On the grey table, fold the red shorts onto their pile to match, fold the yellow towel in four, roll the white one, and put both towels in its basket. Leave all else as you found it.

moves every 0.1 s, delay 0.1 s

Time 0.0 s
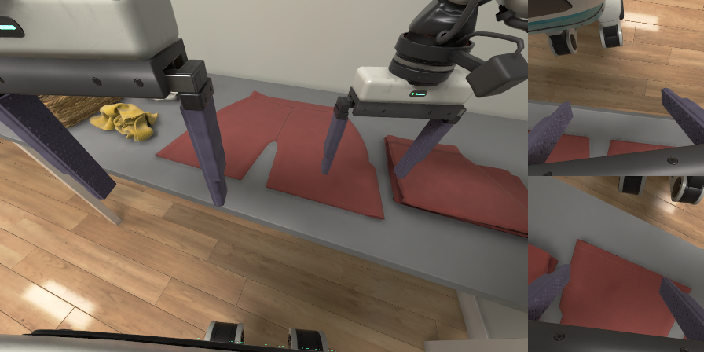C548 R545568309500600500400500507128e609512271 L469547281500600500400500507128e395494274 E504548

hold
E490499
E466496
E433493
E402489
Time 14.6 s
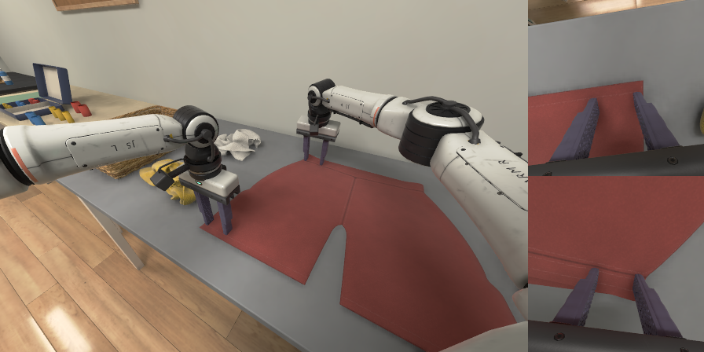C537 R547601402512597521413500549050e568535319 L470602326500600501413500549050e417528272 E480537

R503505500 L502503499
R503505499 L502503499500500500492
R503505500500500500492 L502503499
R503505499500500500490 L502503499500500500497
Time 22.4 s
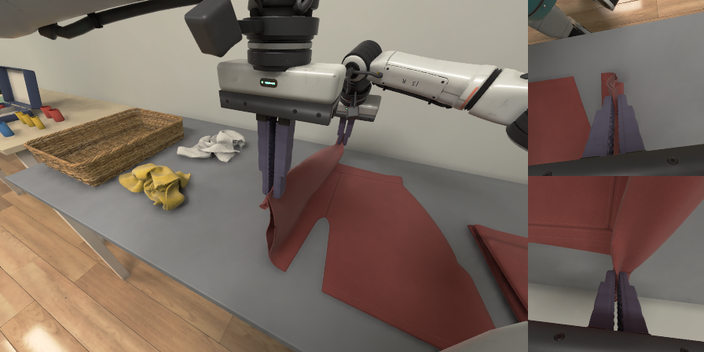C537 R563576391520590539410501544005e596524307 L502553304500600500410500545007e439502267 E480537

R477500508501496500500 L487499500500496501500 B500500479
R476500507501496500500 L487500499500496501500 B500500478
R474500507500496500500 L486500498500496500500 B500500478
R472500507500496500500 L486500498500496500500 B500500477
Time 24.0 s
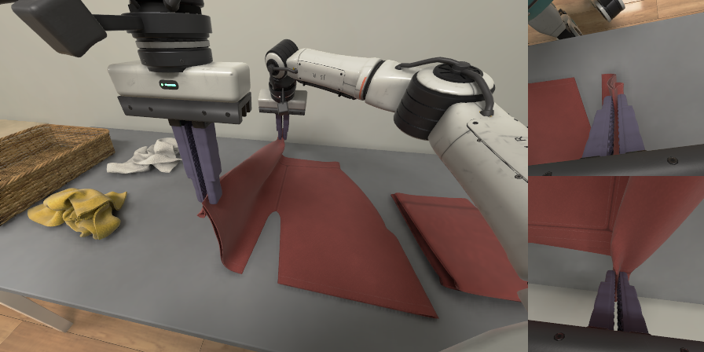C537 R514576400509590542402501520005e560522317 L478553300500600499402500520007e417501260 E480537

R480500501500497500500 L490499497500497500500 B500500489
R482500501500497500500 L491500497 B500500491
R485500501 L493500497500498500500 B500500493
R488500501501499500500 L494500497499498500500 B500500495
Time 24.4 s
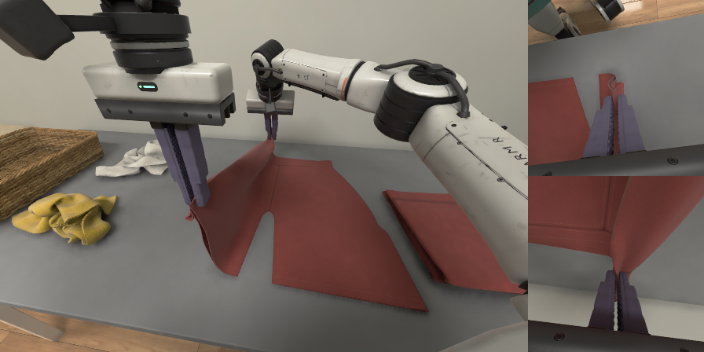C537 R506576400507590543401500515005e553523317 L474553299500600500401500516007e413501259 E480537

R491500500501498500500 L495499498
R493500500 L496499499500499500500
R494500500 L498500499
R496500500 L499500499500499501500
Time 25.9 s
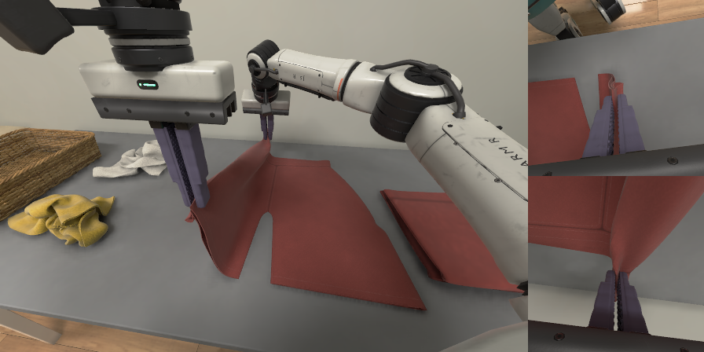C537 R503575400505590544401499513005e553523317 L476552297500600499401500513007e414501259 E480537

R521498498501499506500 L529496496501501500500
R524499497500499507500 L530498496
R525500497500499507500 L531499497
R526503497500499507500 L530503497500500499500
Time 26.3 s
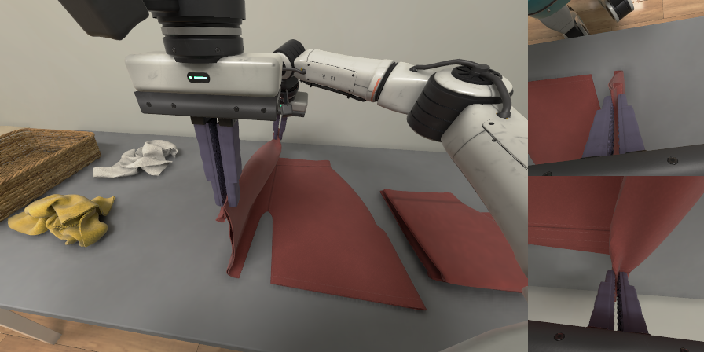C537 R513575398497589545401491512005e568523316 L488550296499600500401499514007e423499262 E480537

R527507497500498508500 L528508497500500497500e517500504
R525512497500498509500 L525514497499500496500e511503505
R523516498500498509500 L522518498499500496500
R522518498500498509500 L520521498500500496500
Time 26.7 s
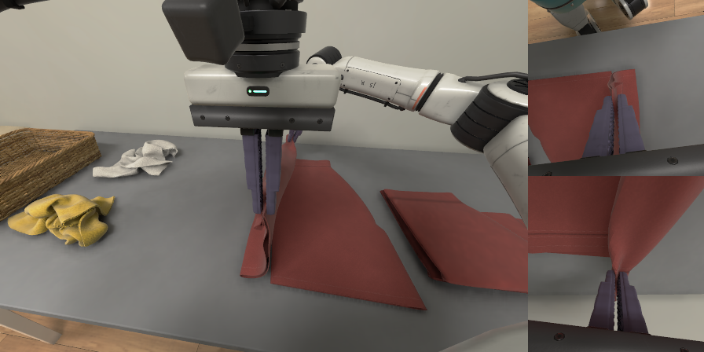C537 R524578397485588545403479509005e585527313 L501554295502600499401502514007e432499264 E480537

R522518498500498509500 L519522498500500495500
R522518497500498509500 L518522498499500495500
R522518498500497509500 L518521498499500495500
R521518498499498508500 L517520498500500495500
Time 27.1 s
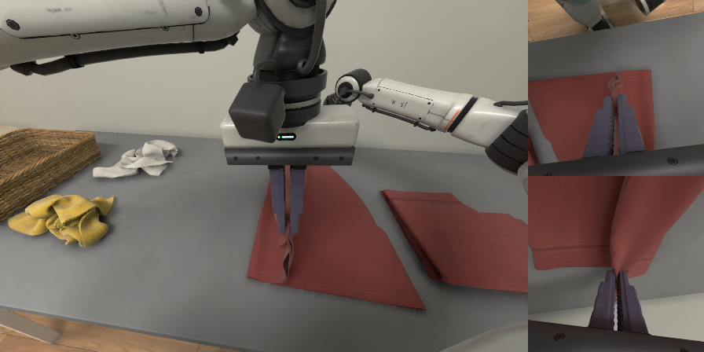C537 R534586396472585544406466506005e599534307 L509564294509600498401509514007e434504268 E480537

R519517498499498508500 L515520498500500495490
R516515498500498507500 L512518499499500495500
R513513499500499505500 L510515500499500495500
R509510499500500504500 L508512499499500496500
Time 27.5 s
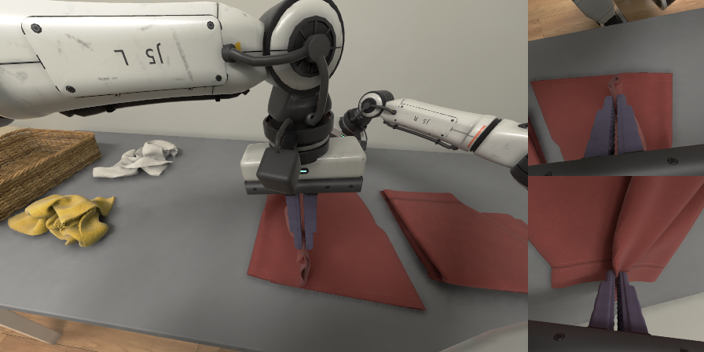C537 R543594395461582542411455503005e607540301 L516573293516599498402517513005e434509270 E480537

R507508499500500503500 L505508499500500497500
R504504499 L503505500
R502501500
hold
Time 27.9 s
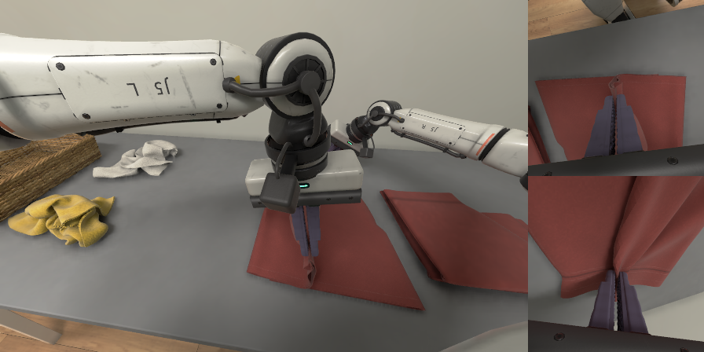C537 R546597395457580542413451503005e609542299 L519577293521598497403521513004e433512271 E480537

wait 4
R499500501
hold
R500500500500500501500
hold
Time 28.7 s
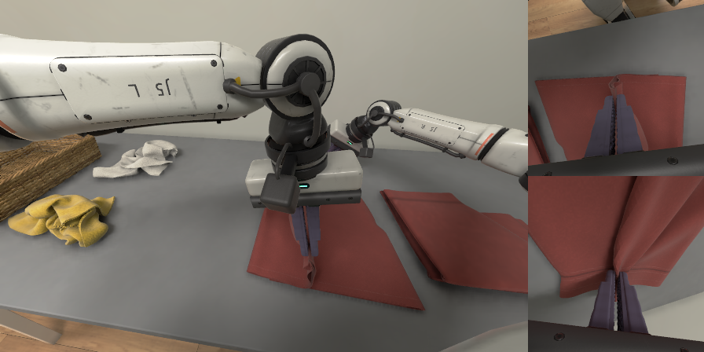C537 R545597395457580542413452503005e609542300 L519577293521598497403521513004e433512272 E480537

hold
hold
R501500501500500498510
R503500500500500497519
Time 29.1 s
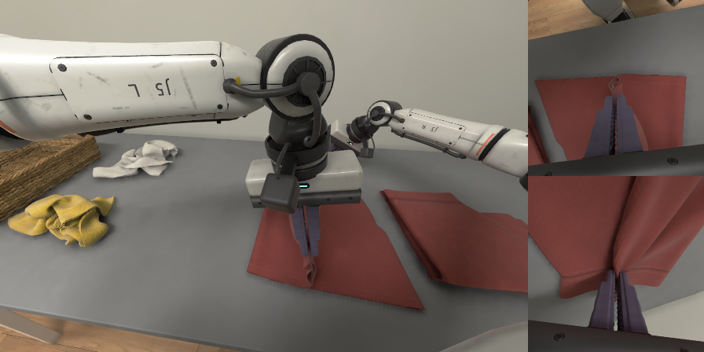C537 R546597395457580542413451503005e609542299 L519577293521598497403521513004e433512272 E480537

R504499499500501496500
R505499499499501494516
R505499499499501493500
R507499499499501492509
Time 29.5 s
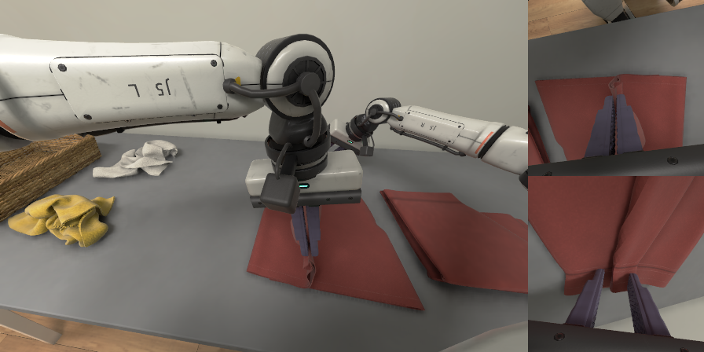C537 R547597395462583542410457504037e608541300 L519577293521598497403521513004e433512272 E480537

R508499499499501492500
R507499499499502492504
R506500499499502493500
R505500499499501495500
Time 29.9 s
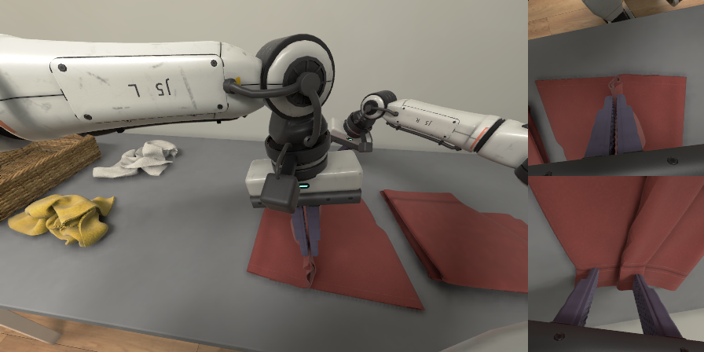C537 R551596394474587541405468507050e607539302 L519577293521598497403521513004e433512272 E480537

R505500499499501496500
R504500500
R501500500500500499500
hold
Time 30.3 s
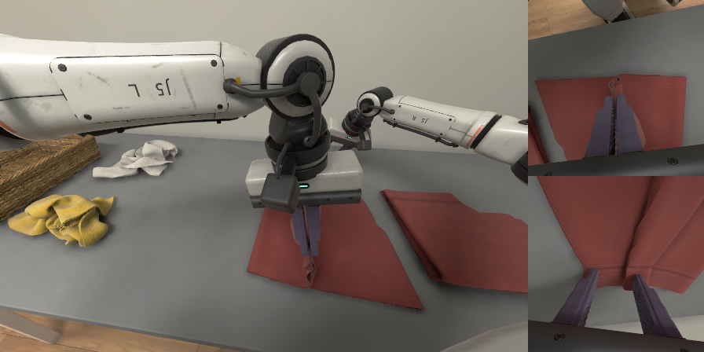C537 R553596394480589541404474508050e606538302 L519577293521598497403521513004e433512272 E480537

hold
hold
R502493499500500499503
R504484497499501498505
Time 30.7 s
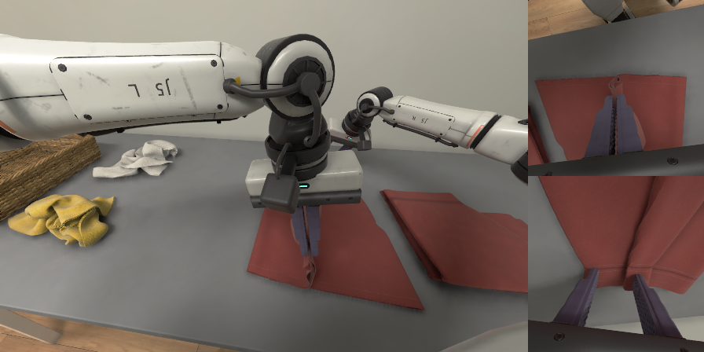C537 R553596394480589541404475508050e606538302 L519577293521598497403521513004e433512271 E480537

R505476493499501497500
R506472489498501496510
R505468482497500494500e500484498
R501467474495499493504e498482499
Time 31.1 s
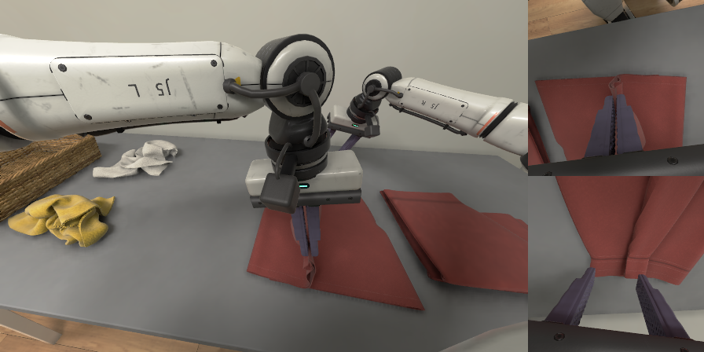C537 R555585390485591539403480510060e606535302 L519577293521598497403521513004e433512272 E480537

R497469468493499493500e496483500
R494474465491498493503
R491479464490498493500
R489484465490498494500
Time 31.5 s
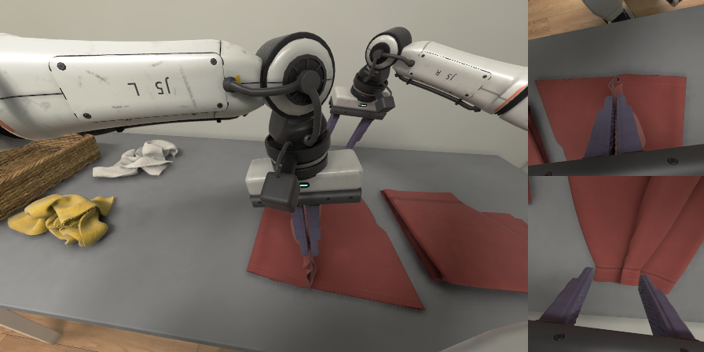C537 R554572376495596529401492509067e605527301 L519576293521598497403521513004e433512271 E480537

R490489468490498495500
R491492473491497496503
R492495480494498497500
R494497486496499498500
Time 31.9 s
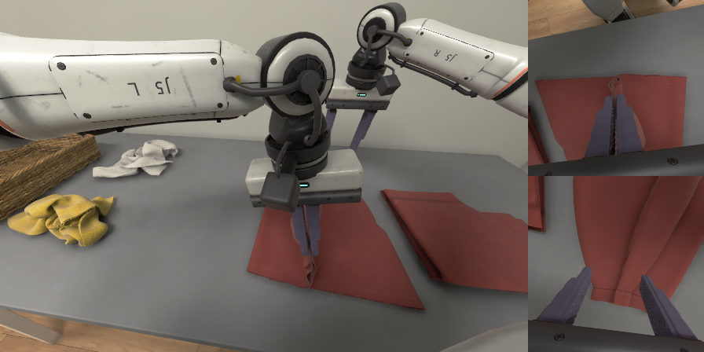C537 R549567363501599517400500506070e602523303 L519576293521598497403521513004e433512271 E480537

R497499492497499499500
hold
R500500500
hold
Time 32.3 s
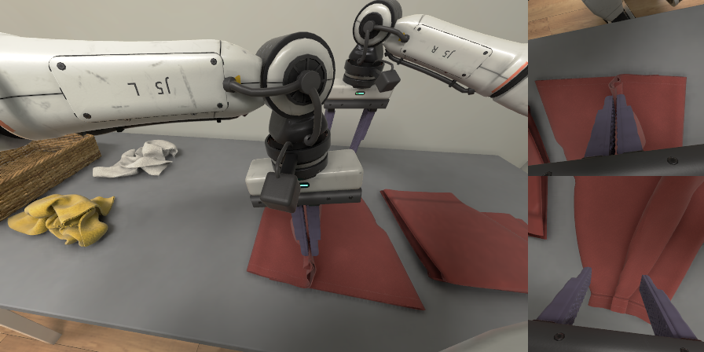C537 R548566360502599513400502505070e601522303 L519576293521598497403521513004e433512271 E480537

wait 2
R501500500 B500500499
R502500500 L499500500 B500500497
R503500499500501500500 B500500496
R503500499 L499500500 B500500495
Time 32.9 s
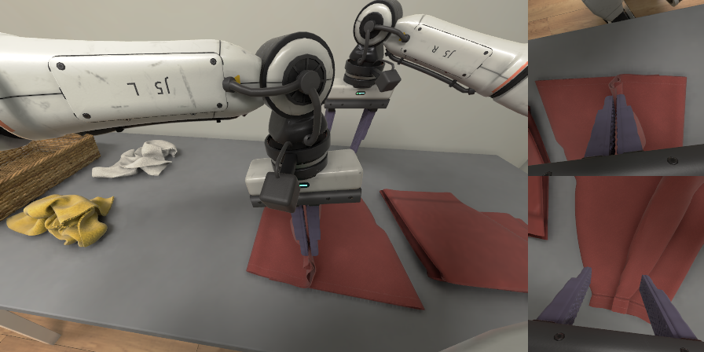C537 R549566360502599513400502505070e601522303 L518576293521598497403521513004e433512271 E480537

R502500499 L498500500500499500500 B500500494
R502500499 L497500500e497496498 B500500493
R502500500500501500500 L496499500500499500500 B500500492
R502500500 L496499501500498500500 B500500491
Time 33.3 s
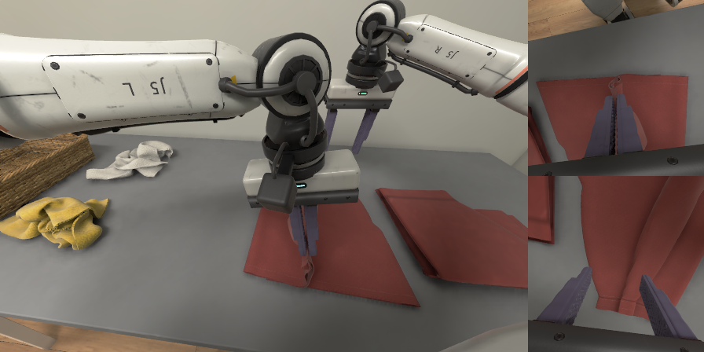C537 R550566359502599513400502506070e602523302 L518577293521598497403521513004e432512271 E480537

R502500499 L496500501 B500500490
R502500499 L495500501500499500500 B500500489
R502500499 L494500501500498500500 B500500489
R502500499 L494500501500497500500 B500500488
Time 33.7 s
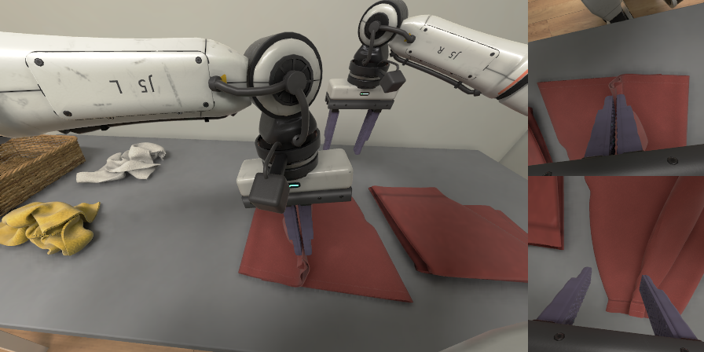C537 R551566359502599513400501507070e602523302 L516576293520598498403521510004e431511271 E480537

R502500499500501500500 L493500500 B500500486
R503500499 L493500500500498500500 B500500485
R503500500 L493500501500497500500 B500500485
R502500500 L492500501500497500500 B500500484
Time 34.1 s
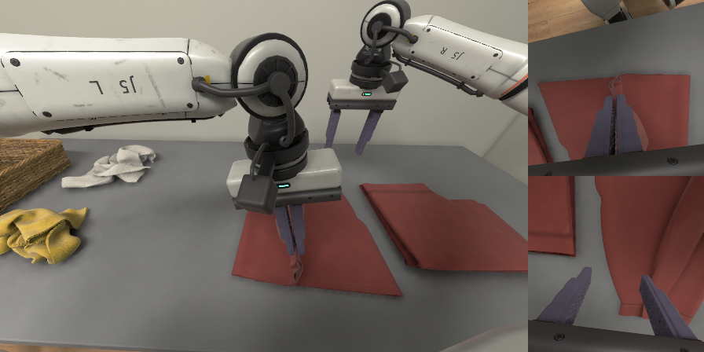C537 R552566359503599513400501508070e603523302 L513577294520598499402520507004e428511270 E480537

R502500499 L491500500499497499500 B500500483
R502500499 L491500500499497500500 B500500482
R502500499500501500500 L490500500500497500500 B500500482
L490500500500497500500 B500500481
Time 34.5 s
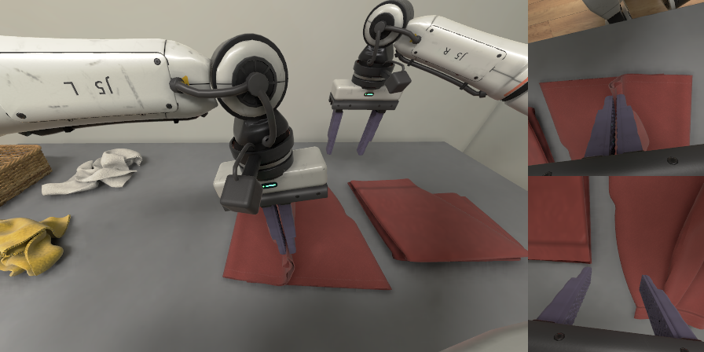C537 R553566358502599513400501508070e604523301 L509577294521598499402521502004e424511269 E480537

R501499500 L489499500500497500500 B500500480
R502500500 L489500500500496500500 B500500479
R502500499 L488500500500496500500 B500500479
R501500499 L488500500500496500500 B500500479
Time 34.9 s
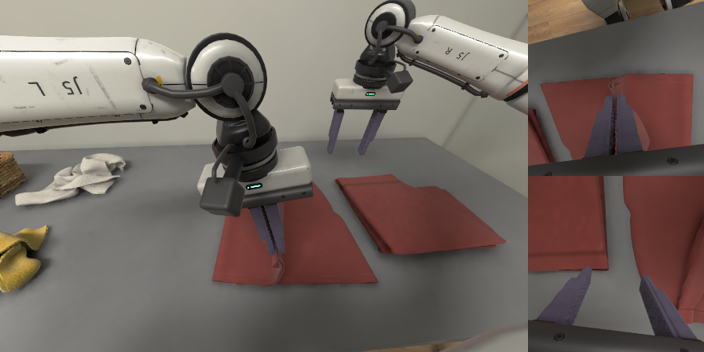C537 R553566358503599513400501509070e604523301 L504576294521598501402521496004e419511267 E480537

R501500500 L488500499500496500500 B500500478
R501500500 L488500499500496500500 B500500478
R502500500500501500500 L487500499500496500500 B500500477
R501500499 L487500499500496500500 B500500477
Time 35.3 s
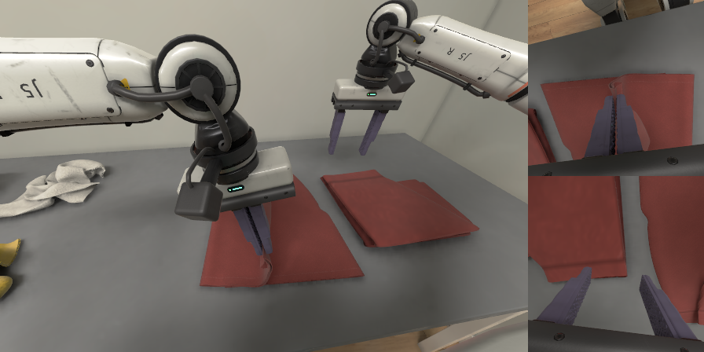C537 R554566358503599513400501509070e604524301 L498577294521598502403521490004e414510265 E480537

R501500499 L487499499500496500500e490495492 B500500476
L487499498500495500500e489496492 B500500476
R501500500 L487500497500495500500e489499493 B500500476
L486500498500496500500e488500493 B500500476
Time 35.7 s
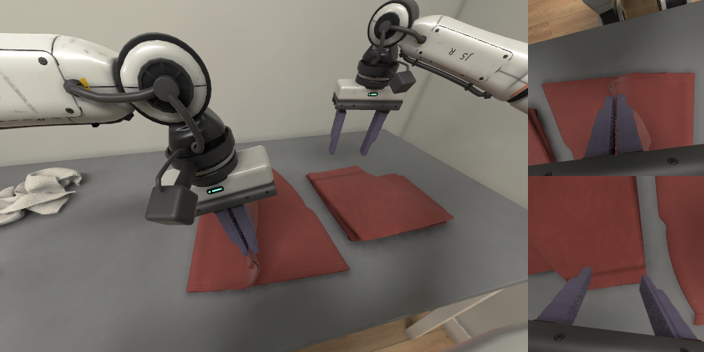C537 R554566358503599513400501510070e605524300 L493576293521598504404521484004e409509262 E480537

L486500498499496500500e488499492 B500500476
L486500497499495500500e489499492 B500500476
L487500496500495500500 B500500476
L487500496500495500500 B500500475
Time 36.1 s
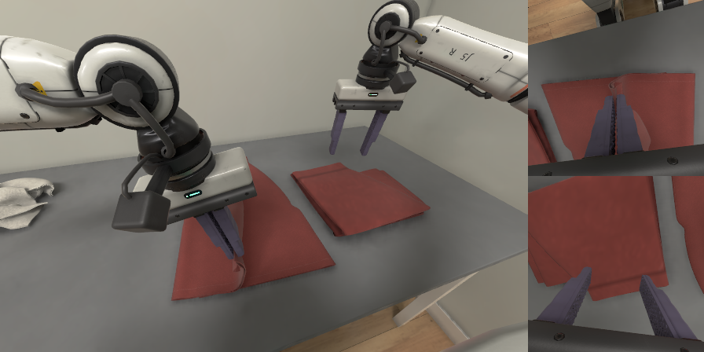C537 R555566358503599513400501510070e605524300 L486576292520598504405521476004e404509258 E480537

R501500500 L486500497500495500500 B500500475
R501500500 L486500497500496500500 B500500476
L487500495500496500500 B500500476
R499499500 L487500495500495500500 B500500476
